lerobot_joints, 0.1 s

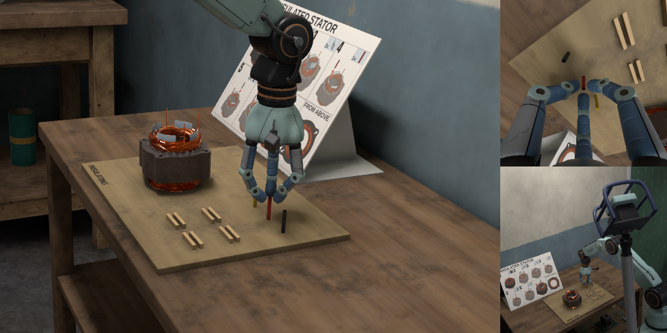R joints -16 46 70 -3 55 -115, 577 173 861, 0 0 -100, -68 73 0, 13, tips 0 -15 146, 12 8 147, -13 7 147. Torso joints 252. Base. Camera 269 -906 1349, 23 90 -37, 97 -22 5
{"j1.pos": -16.2, "j2.pos": 46.2, "j3.pos": 70.3, "j4.pos": -3.3, "j5.pos": 54.8, "j6.pos": -115.0, "grip.pos": 9, "thumb_x.pos": 0.0, "thumb_y.pos": -14.6, "thumb_z.pos": 146.3, "index_x.pos": 12.4, "index_y.pos": 7.5, "index_z.pos": 147.0, "middle_x.pos": -12.7, "middle_y.pos": 7.0, "middle_z.pos": 146.6, "t1.pos": 252.4, "forward.pos": 0.0, "left.pos": 0.0, "turn_left.pos": 0.0}

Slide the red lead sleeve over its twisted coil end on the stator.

{"j1.pos": -16.2, "j2.pos": 47.1, "j3.pos": 70.6, "j4.pos": -3.3, "j5.pos": 53.5, "j6.pos": -114.9, "grip.pos": 9, "thumb_x.pos": 0.0, "thumb_y.pos": -15.3, "thumb_z.pos": 146.2, "index_x.pos": 12.3, "index_y.pos": 7.6, "index_z.pos": 147.0, "middle_x.pos": -12.6, "middle_y.pos": 7.1, "middle_z.pos": 146.6, "t1.pos": 252.4, "forward.pos": 0.0, "left.pos": 0.0, "turn_left.pos": 0.0}
